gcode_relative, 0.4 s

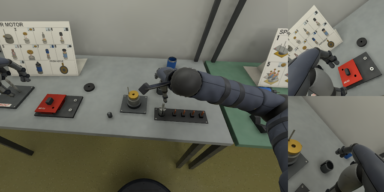R 497 -76 145, 24 -3 -97, 96 19 22, 96, tips 15 -12 123, 24 105 124, 6 106 125, -10 40 66, -22 39 60. L 435 431 221, 0 -1 -100, -100 0 0, 56, tips 15 -11 124, 24 -82 126, 7 -82 125, -10 -41 66, -21 -39 59. Base. Head 0 50. Camera 127 0 529, 64 0 -76, 0 -100 0

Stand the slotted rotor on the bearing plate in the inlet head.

T1 G91 G1 X-29.4 Y-7.6 Z-14.8 A2.0 B9.8 C-10.8 S96.0
